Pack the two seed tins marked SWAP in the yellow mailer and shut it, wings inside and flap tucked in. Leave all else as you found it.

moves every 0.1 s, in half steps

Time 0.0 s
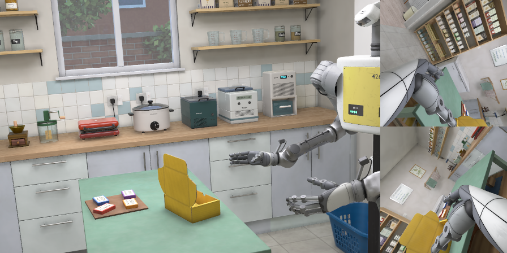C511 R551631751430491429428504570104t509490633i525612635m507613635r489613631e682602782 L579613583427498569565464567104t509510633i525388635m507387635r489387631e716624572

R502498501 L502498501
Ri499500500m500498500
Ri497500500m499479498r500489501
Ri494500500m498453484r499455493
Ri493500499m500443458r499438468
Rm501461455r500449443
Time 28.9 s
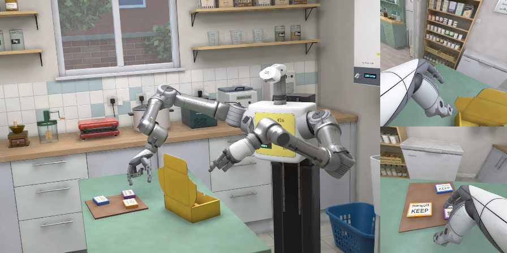C511 R431651750509590457401513505045t512509634i516593635m507547580r489544571e464566847 L518612656437567540553500584038t512487634i516411636m507453580r489457572e637621680

R398522562477454507500
R425520564473460514500
R452518555474468515500
R476520532482482510500
R491520511490494505500
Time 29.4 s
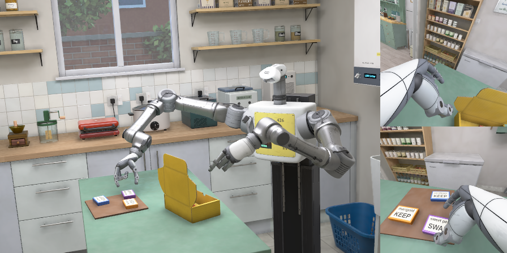C511 R417656762515583446403502476045t512509634i516593635m507547580r489544571e465575867 L518612657437567540554500584038t512487634i516411636m507453580r489457572e637621680

R501514498
L503500499
hold
hold
hold
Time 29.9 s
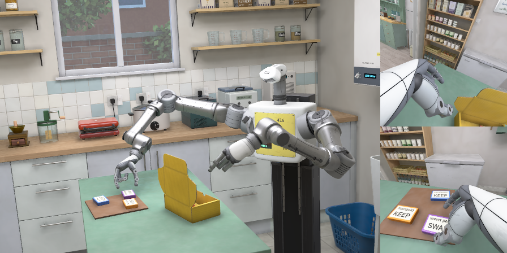C511 R417658762515582445403502476045t512509634i516593635m507547580r489544571e464576867 L518612657437567540554500584038t512487634i516411636m507453580r489457572e637621680

hold
R505496496
hold
hold
R504498500
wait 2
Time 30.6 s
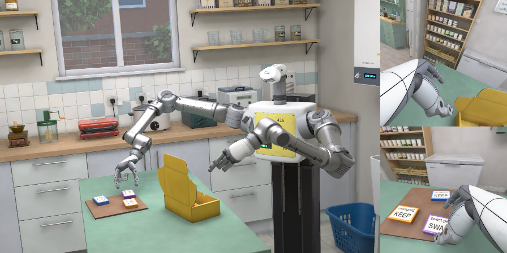C511 R417658761515582445403502476045t512509634i516593635m507547580r489544571e464576866 L518612656437567540554500584038t512487634i516411636m507453580r489457572e637621680

R507514497
R507530493500498500500i500498500
R508542491t501503500i500495500
R505538491
R505524496t501503500i500495500
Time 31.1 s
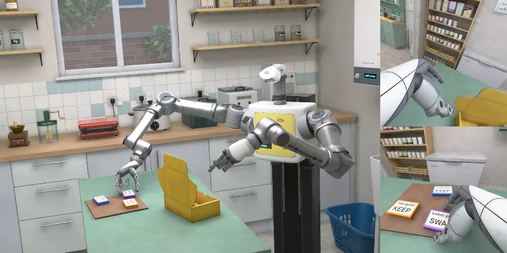C511 R417665760516582445403502475041t512511634i516589635m507547580r489544571e463579862 L518612656437567540553500584038t512487634i516411636m507453580r489457572e637621680

Rt501503500i500495500
Ri500495500
Rt501503500i500495500
Ri500495500
Rt500502500i500499500
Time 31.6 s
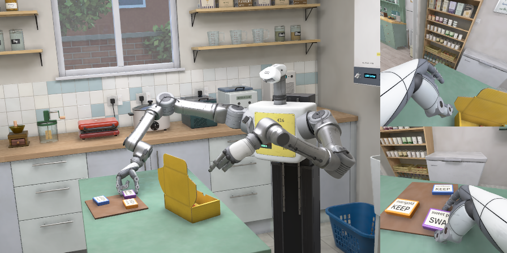C511 R418666760516582445403502476034t513514634i516583636m507547580r489544571e463579862 L518612656437567540554500584038t512487634i516411636m507453580r489457572e637621680

Rt500503500i500495499
R504494500t500511499i501488498m500500497r500500497
R504488500t501518497i502481496
R504472500t501520497i502481496m500500496r500500497e502488497
R507456500t501521497i502479496m500500497r500500497e505482503
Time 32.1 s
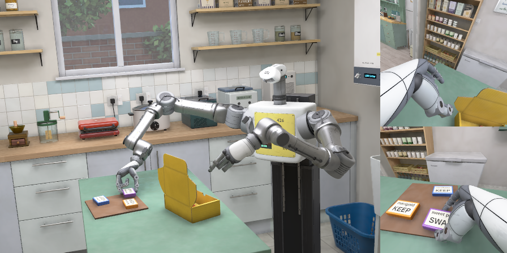C511 R418663760516582445403502476032t513516634i516581635m507547576r489544568e463578862 L518612656437567540554500584038t512487634i516411636m507453580r489457572e637621680

R519450495500498500500t501521497m500500497r500500497e506482506
R538458488500496500500t501521497m500500497r500500497
R573478477503490499500t501521497m500500497r500501497
R605494464506486499500t501521497m500500497r500501497
R626500456506482499500t501521497m500500497r500501497
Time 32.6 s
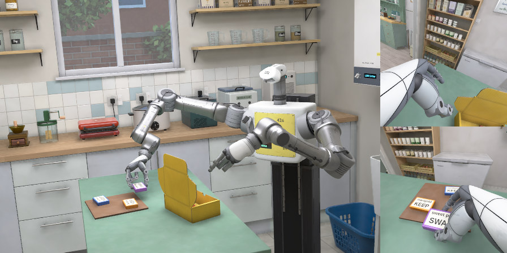C511 R430657755519583447405503470032t513515634i516580635m507547572r489545563e464574864 L518612657437567540554500584038t512487634i516411636m507453580r489457572e637621680

R633496453504482498500t501521497m500500497r500501498
R633484453504482498500t501521497m500501497r500501498e495488462
R630466453504484498500t501522497r500501499e498480454
R625448453503486495500t501522497e501474453
R620438450503486495500t501521497
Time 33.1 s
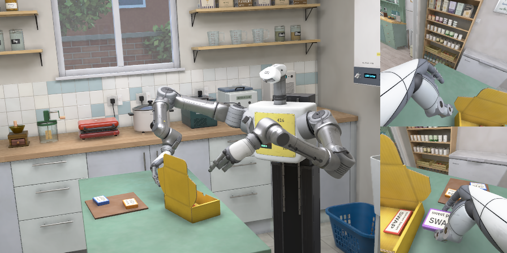C511 R466650742528584453410506456033t513515634i516580635m507548568r489546560e464570856 L518612656437567540554500584038t512487634i516411636m507453580r489457572e637621680

R613438438502488497500t501521496
R607446425501488498500t501521496
R594464405502492501500t501521497e507478382
R580480390502494504500t501521497e514486359
R562500376500498507500t501521497e522500347
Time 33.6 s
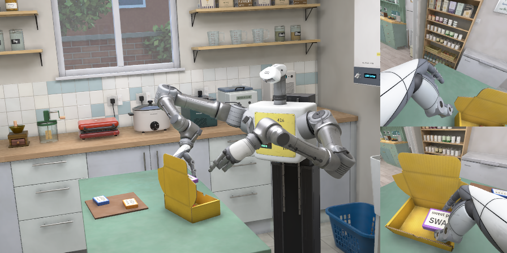C511 R490641719531585458414506450033t513515634i516580635m507548568r489546560e465564832 L518612656437567540553500585038t512487634i516411636m507453580r489457572e637621680

R547514374499500509500t501521497e528512353
R534520387499502509500t500521497
R525520410499502506500t500521497
R515520446t500521497
R506520475t500521497
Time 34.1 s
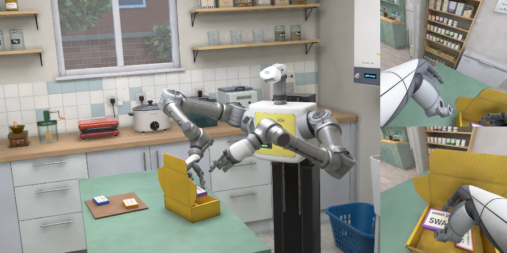C511 R497646696526587458413502450033t513515634i516580635m507548568r489546560e472568804 L518612656437567540554500584038t512487634i516411636m507453580r489457572e637621680

R499512494t500521497
R496504502499500502500t500521497
Rt500521496
Rt500521496
Rt500521497
Rt500521497
R500498504t500521497
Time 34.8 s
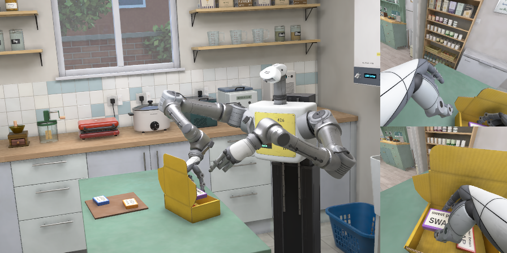C511 R496648695526587457413501450033t513515634i516580635m507548568r489546560e472569802 L518612656437567540553500584038t512487634i516411636m507453580r489457572e637621680

R497498505t500521497
Rt500521497
Rt500521497
Rt500521497
Rt500521496
R502502504t499521496
R502516504t499521497
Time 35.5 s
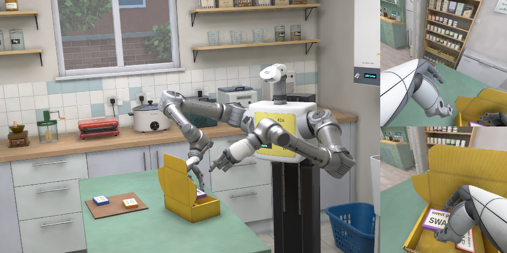C511 R496648696526587457413501450033t513515634i516580635m507548568r489546560e472569803 L518612656437567540554500584038t512487634i516411636m507453580r489457572e637621680

R502536501t499521497
R500556500t499521497
R500566500t499521496
R501562503t499521496e503538476
R502552504t499513499i502488498
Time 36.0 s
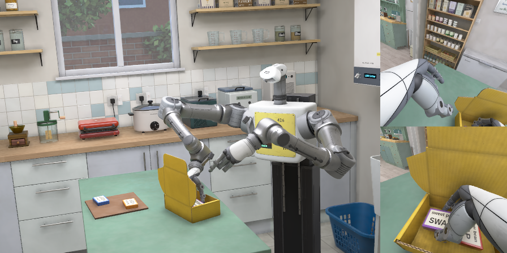C511 R496662695526587457413502450033t513515634i516580635m507548568r489546560e471577799 L518612656437567540553500584038t512487634i516411636m507453580r489457572e637621680

R502538504t500502500i500498500
R503524502t500499500i500501500
R502510501
Rt500499500
R501498503i500501500
Rt500496500i500504500
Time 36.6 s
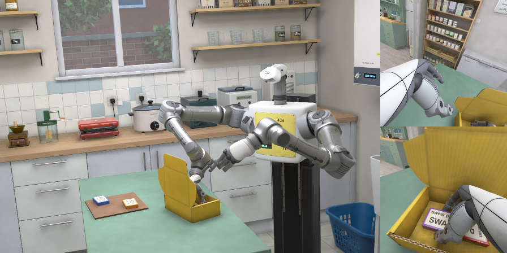C511 R496668695526587457413501450036t512513634i516582636m507548568r489546560e471581797 L518612656437567540554500584038t512487634i516411636m507453580r489457572e637621680

Rt499494500i500511500m500499505r500498504
Rt499496500i500508500m500498508r500499506
R501494503t500499500m500498508r500499506 Li500502500
R501474503t500502500m500500507r500499506 Lt501496500i500505500
R501450503i500499500m500501505r500499505 Lt501493500i500508500
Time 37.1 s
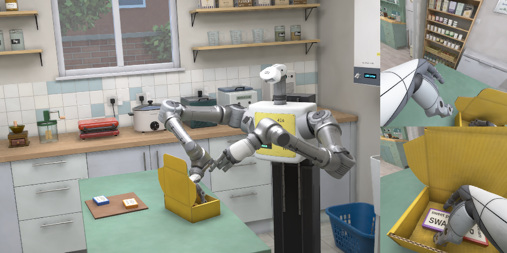C511 R496666695526587457413501450044t512509634i516592636m507546577r489544568e471580798 L518612656437567540554500584036t513486634i516414636m507453580r489457572e637621680

R500422507t501505500i500495500 Lt501491500i500510500
R498410518498500496500t501507500i500492500 Lt501492501i500511500
R491416541495498492500t501510500i500490500 Lt501492500i500506499
R484434568493496489500t501509500i500489500e475468586 Lt501496500i500503500
R475444590491494485500t501508500i500489500e470476613 Lt500491498i501513497m500500499r500500499
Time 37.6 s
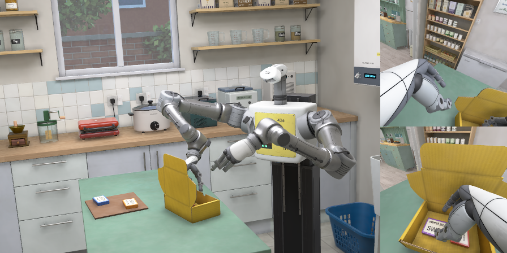C511 R494647703530584455414503449028t513519634i516580636m507547580r489544571e468569811 L519612656437567540554500584018t515474634i516426635m507453580r489457572e637621680

R467444599488494485500t501507500i500494500e473480631 Lt500501500i500501500m500499500r501500500
R459426592487496490500t501508500i500495499 Lt500499500i499499500m500500501
R456404579487496494500t500501500i501494499 Lt500490498i501508498m500500499r500500499
R451392564488498500500t500506498i501488497m500500497r500500498 Lt502475493i504524492m500500496r500500497
R446396554489500503500t500501500i500500501m499500500r500500501 Lt500501501i500497501m499500500r499500500
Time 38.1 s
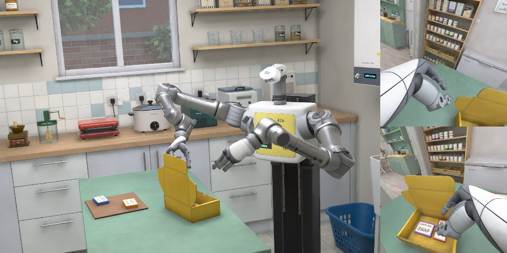C511 R484626723537576447416503446013t515528634i517568634m507547579r489544570e465563844 L518612656437567540554500584000t517460631i518441632m507453578r489457570e637621680

R436420543487504502500t500502500i500501500m500500501r500500501 Lm500500502
R427452538488508500500t501508499i501495499m500500499r500500499e506502563 L497500501500502500500m500500502r500500502
R416494530489514495500t500501500i499503500m500500501r500499500 L480512502500508500500
R411522523490520494500i499505501m500500501r500500501 L460526504498518499500
R416540514490520494500t499496501 L433544506498530499500t500501500
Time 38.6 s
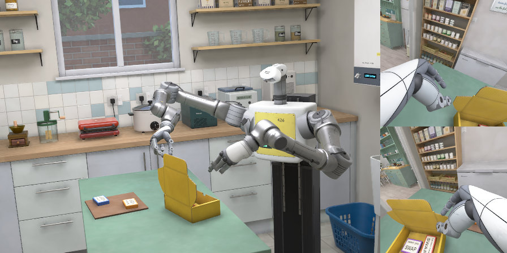C511 R465617732532570437411500455011t515531633i517570635m507547580r489543571e467564860 L515614657440567544559500581013t515470634i517429635m507453580r489457571e633622681

R435540507491516495500 L419550506500536500500
R466532498495510497500 L432548515500528500500
R492520490 L458534519499514502500
R507508493 L487516513499504502500
hold
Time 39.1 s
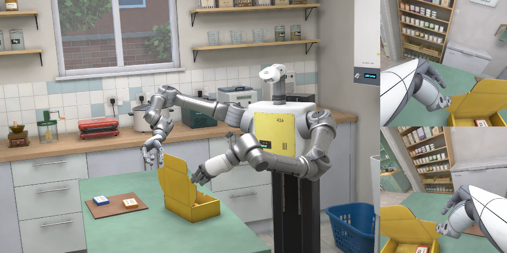C511 R455625731529567432408500461014t515529634i517571635m507547580r489544572e465568859 L500625660450567555574500568013t515470634i517429635m507453580r489457571e617623686

hold
hold
hold
R503498499
R506496499 L503496502
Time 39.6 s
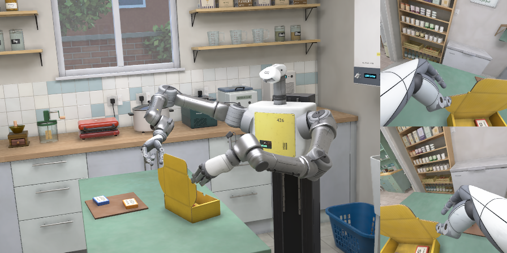C511 R455625731529567432408500461014t515529634i517571635m507547580r489544572e465568859 L500625660450567554573500568013t515470634i517429635m507453580r489457571e617623686

R508496498
hold
hold
R503500499 Lt500499500
R507506493t501504500i500497500 L499506509t501496500i500503500
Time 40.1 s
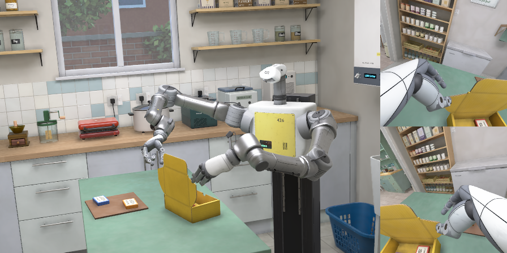C511 R456625730529567432408500461013t515529634i517571635m507547580r489544572e465568858 L500625660450567554573500568013t515470634i517429635m507453580r489457571e617623686

R511514483t501505500i500496500 L495514516t501495500i500504500
R516524474t501505500i500496500 L488524523t501495500i500504500
R518528471499502502500t500504500i500495500 L484528526t501496500i500505500
R517524476499506502500t500503500i500495500e493508458 L485526524t501496500i500505500
R514516485500510500500t501503500i501495500 L491516518500498500500t500496500i500505500
